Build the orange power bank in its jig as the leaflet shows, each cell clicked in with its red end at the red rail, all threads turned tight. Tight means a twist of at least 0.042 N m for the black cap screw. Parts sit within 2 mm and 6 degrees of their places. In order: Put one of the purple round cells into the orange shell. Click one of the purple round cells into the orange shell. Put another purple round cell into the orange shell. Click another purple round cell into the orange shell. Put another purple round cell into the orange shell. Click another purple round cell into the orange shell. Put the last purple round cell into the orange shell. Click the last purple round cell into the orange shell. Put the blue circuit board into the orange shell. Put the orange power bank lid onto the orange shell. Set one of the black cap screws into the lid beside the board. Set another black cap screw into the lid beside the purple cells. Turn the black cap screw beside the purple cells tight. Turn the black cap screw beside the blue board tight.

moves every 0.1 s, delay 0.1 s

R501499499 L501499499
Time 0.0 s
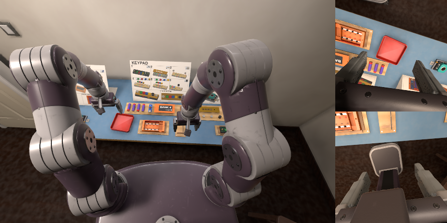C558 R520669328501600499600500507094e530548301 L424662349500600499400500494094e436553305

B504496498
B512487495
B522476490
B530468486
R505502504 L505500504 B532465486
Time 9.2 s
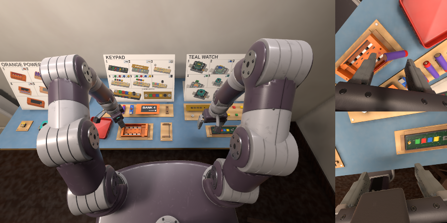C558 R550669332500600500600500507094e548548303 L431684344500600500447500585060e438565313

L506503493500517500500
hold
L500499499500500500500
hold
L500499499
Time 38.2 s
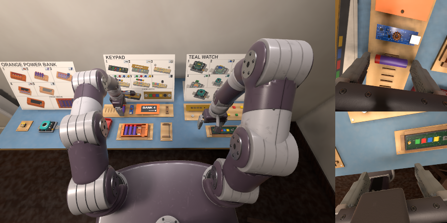C558 R550669332500600500600500507094e548548302 L426696376500600500501500400082e435589328

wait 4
L500499499500500500495
hold
hold
L502488496
L506478491
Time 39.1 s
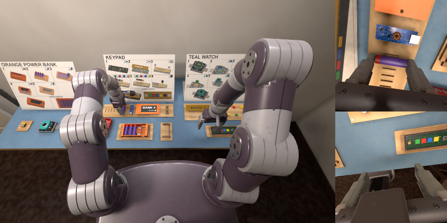C558 R550669332500600500600500507094e548548302 L426696376500600500500500400065e435589328

L515473481
L523475471
L527481465
L529488462
L530494461
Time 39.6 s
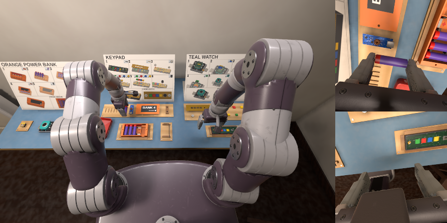C558 R550669332500600500600500507094e547548303 L435684365500600501500501400065e441574321

L530498460
Re500500499 L530502460e518486491
L529505462
L523508470
L515510479
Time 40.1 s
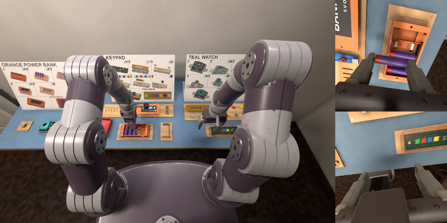C558 R550669332500600500600500507094e547548302 L451685345500600500500500400065e451565314

L508506489
hold
hold
hold
L500504499
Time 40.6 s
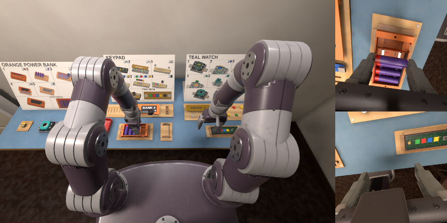C558 R550669332500600500600500507094e547548302 L456688339500600500500500400065e454566314

L500509499
L500510499
L500508499
L500505499
L500503499
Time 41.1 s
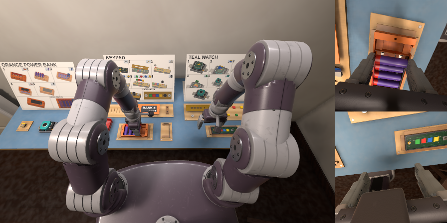C558 R550669332500600500600500507094e547548302 L456692339500600500500500400065e454569316

hold
hold
hold
L499499499500499500510
L499500499500499500507
hold
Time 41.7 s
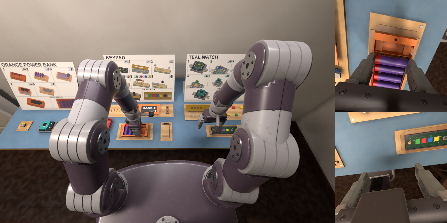C558 R550669332500600500600500507094e547548302 L456693339500600500501500400072e454570316

L500499499
L500497499
L500494499
L500493499
L500494499
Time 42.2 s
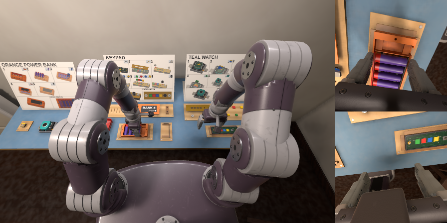C558 R550669332500600500600500507094e547548302 L456692339500600500501500400072e454569316

hold
hold
L499499499500500500469
hold
L500499499
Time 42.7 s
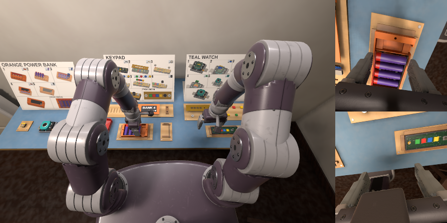C558 R550669332500600500600500507094e547548302 L455690339500600500501500400067e454568315

hold
L500500499
L500503499
L500506499
L500506499
